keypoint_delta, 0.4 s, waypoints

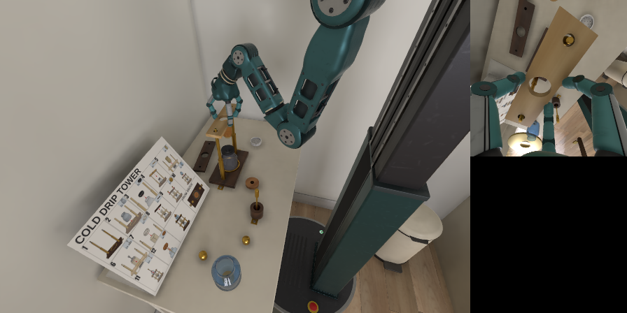R -59 470 691, -1 100 2, 95 2 -32, 63, tips 0 -51 152, 30 17 151, -30 17 150. Base. Camera 1474, -5 70 71, 100 7 0

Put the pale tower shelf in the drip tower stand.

R500510500514501496485501505t500523496i488492495m512492495 B500500500
